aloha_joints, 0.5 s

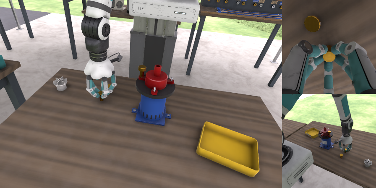R joints 15 47 110 0 23 -20, 525 -123 48, 0 0 -100, 100 10 0, 20, tips 0 -18 145, 18 -4 145, 10 16 146, -12 14 146, -16 -6 145. Torso joints 776. Base. Camera 1047 107 475, -79 -11 -60, -19 98 7
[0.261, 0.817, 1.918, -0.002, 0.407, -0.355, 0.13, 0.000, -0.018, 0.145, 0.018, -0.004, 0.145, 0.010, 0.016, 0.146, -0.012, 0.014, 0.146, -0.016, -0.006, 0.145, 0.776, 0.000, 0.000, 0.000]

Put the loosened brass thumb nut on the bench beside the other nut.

[0.261, 0.841, 1.910, -0.002, 0.390, -0.357, 0.04, 0.001, -0.003, 0.137, -0.006, 0.000, 0.130, -0.004, -0.004, 0.130, 0.006, -0.003, 0.130, 0.003, 0.003, 0.132, 0.776, 0.000, 0.000, 0.000]
